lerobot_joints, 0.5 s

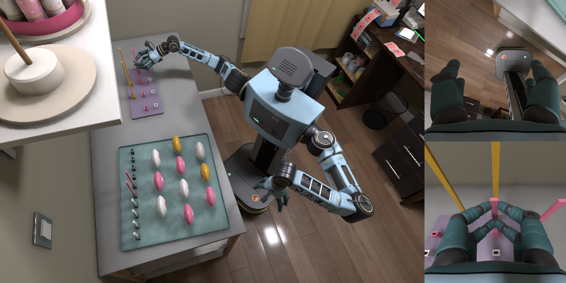R joints 133 140 -96 102 -103 55 -106, 293 -739 163, 80 -43 -42, -48 -88 0, 6, tips 19 -12 130, 19 10 131, -19 5 130, -19 -6 130. L joints 82 65 -59 131 -77 109 -23, 345 222 140, 0 0 -100, 0 -100 0, 112, tips 19 66 131, 19 -66 131, -19 -66 131, -19 66 131. Torso joints 551. Base. Camera 791 285 1157, -38 -35 -86, -71 70 3
{"right_j1.pos": 133.4, "right_j2.pos": 139.6, "right_j3.pos": -95.8, "right_j4.pos": 101.8, "right_j5.pos": -103.0, "right_j6.pos": 54.7, "right_j7.pos": -106.3, "right_grip.pos": 6, "right_thumb_x.pos": 18.5, "right_thumb_y.pos": -12.4, "right_thumb_z.pos": 130.3, "right_index_x.pos": 18.6, "right_index_y.pos": 10.2, "right_index_z.pos": 130.5, "right_middle_x.pos": -18.6, "right_middle_y.pos": 5.1, "right_middle_z.pos": 130.1, "right_ring_x.pos": -18.6, "right_ring_y.pos": -5.7, "right_ring_z.pos": 129.9, "left_j1.pos": 81.6, "left_j2.pos": 65.1, "left_j3.pos": -59.4, "left_j4.pos": 131.0, "left_j5.pos": -77.1, "left_j6.pos": 109.5, "left_j7.pos": -22.8, "left_grip.pos": 100, "left_thumb_x.pos": 18.6, "left_thumb_y.pos": 66.1, "left_thumb_z.pos": 131.0, "left_index_x.pos": 18.6, "left_index_y.pos": -66.1, "left_index_z.pos": 131.0, "left_middle_x.pos": -18.6, "left_middle_y.pos": -66.1, "left_middle_z.pos": 131.0, "left_ring_x.pos": -18.6, "left_ring_y.pos": 66.1, "left_ring_z.pos": 131.0, "t1.pos": 550.6, "forward.pos": 0.0, "left.pos": 0.0, "turn_left.pos": 0.0}

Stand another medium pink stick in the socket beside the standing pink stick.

{"right_j1.pos": 133.4, "right_j2.pos": 139.9, "right_j3.pos": -96.3, "right_j4.pos": 101.7, "right_j5.pos": -102.9, "right_j6.pos": 54.2, "right_j7.pos": -106.7, "right_grip.pos": 16, "right_thumb_x.pos": 18.5, "right_thumb_y.pos": -19.6, "right_thumb_z.pos": 131.0, "right_index_x.pos": 18.6, "right_index_y.pos": 17.4, "right_index_z.pos": 130.9, "right_middle_x.pos": -18.6, "right_middle_y.pos": 14.4, "right_middle_z.pos": 130.4, "right_ring_x.pos": -18.6, "right_ring_y.pos": -15.0, "right_ring_z.pos": 130.3, "left_j1.pos": 81.6, "left_j2.pos": 65.1, "left_j3.pos": -59.4, "left_j4.pos": 131.0, "left_j5.pos": -77.1, "left_j6.pos": 109.5, "left_j7.pos": -22.8, "left_grip.pos": 100, "left_thumb_x.pos": 18.6, "left_thumb_y.pos": 66.1, "left_thumb_z.pos": 131.0, "left_index_x.pos": 18.6, "left_index_y.pos": -66.1, "left_index_z.pos": 131.0, "left_middle_x.pos": -18.6, "left_middle_y.pos": -66.1, "left_middle_z.pos": 131.0, "left_ring_x.pos": -18.6, "left_ring_y.pos": 66.1, "left_ring_z.pos": 131.0, "t1.pos": 550.7, "forward.pos": -0.1, "left.pos": -0.1, "turn_left.pos": 0.0}
